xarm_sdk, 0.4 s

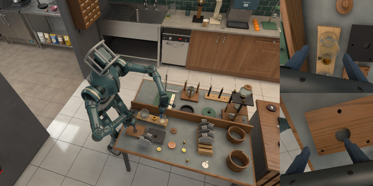R 338 -150 71, 0 -1 -100, 98 17 0, 80. L 569 69 162, 0 1 -100, 0 -100 -1, 80. Base. Camera 911 -864 1480, -36 59 -73, 88 48 -5
right.set_servo_cartesian([337.6, -149.9, 71.0, -180.0, 0.3, 100.1])
right.set_gripper_position(617)
left.set_servo_cartesian([569.2, 69.4, 162.2, -179.6, 0.2, 0.2])
left.set_gripper_position(615)
base.move(0.0, 0.0, 0.0)

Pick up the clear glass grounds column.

right.set_servo_cartesian([337.4, -149.3, 71.7, -180.1, 0.2, 100.0])
left.set_servo_cartesian([575.1, 66.9, 160.6, -179.6, -0.3, 0.2])
left.set_gripper_position(644)
